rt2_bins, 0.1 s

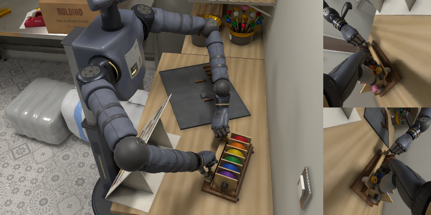R 477 -174 79, 45 2 -89, -4 100 0, 14, tips 13 24 125, 18 62 125, 6 44 64, -9 41 57, -22 40 52. L 500 24 78, 43 -11 -90, 25 97 0, 11, tips 15 -30 124, 15 -68 126, 7 -44 64, -10 -41 57, -22 -40 52. Base. Camera 569 -931 1170, -25 67 -69, 95 31 -4

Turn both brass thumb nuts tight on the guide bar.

0 128 128 128 128 128 146 207 128 127 127 127 130 128 128 128 130 128 128 130 129 128 129 127 127 128 128 128 142 213 128 128 128 128 128 128 128 128 128 128 128 128 128 128 128 128 128 128
